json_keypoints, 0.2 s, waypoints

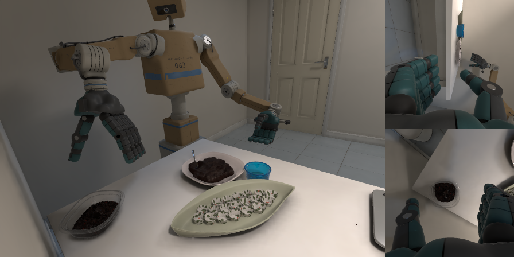R 416 -662 173, 14 -15 -98, 76 65 1, 156, tips 0 -96 180, 43 93 184, 14 93 184, -14 93 184, -43 93 184. L 549 45 26, 10 -97 -21, 3 -20 98, 53, tips 0 41 181, 43 -38 184, 14 -38 184, -14 -38 184, -43 -38 184. Camera 971 -837 403, -68 66 -33, 72 69 -8
{"right": {"points": [399.6, -643.7, 290.0, 348.8, -719.1, 172.1, 483.5, -605.4, 173.0], "thumb": [0.0, -96.4, 180.4], "index": [42.7, 93.2, 183.7], "middle": [14.2, 93.2, 183.7], "ring": [-14.2, 93.2, 183.7], "little": [-42.7, 93.2, 183.7]}, "left": {"points": [536.9, 162.1, 51.1, 550.2, 37.8, 62.3, 548.2, 52.7, -9.4], "thumb": [0.0, 40.7, 180.7], "index": [42.7, -38.3, 183.7], "middle": [14.2, -38.3, 183.7], "ring": [-14.2, -38.3, 183.7], "little": [-42.7, -38.3, 183.7]}}

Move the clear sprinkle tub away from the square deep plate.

{"right": {"points": [399.3, -643.2, 291.3, 348.5, -718.6, 173.4, 483.2, -604.7, 174.5], "thumb": [0.0, -97.0, 180.5], "index": [42.7, 93.6, 182.8], "middle": [14.2, 93.8, 183.9], "ring": [-14.2, 92.8, 183.9], "little": [-42.7, 92.8, 183.9]}, "left": {"points": [536.8, 162.3, 51.0, 550.2, 38.1, 62.6, 548.1, 53.0, -9.6], "thumb": [0.0, 41.4, 180.4], "index": [42.7, -37.7, 183.7], "middle": [14.2, -37.5, 183.5], "ring": [-14.2, -38.4, 183.1], "little": [-42.7, -38.4, 183.1]}}
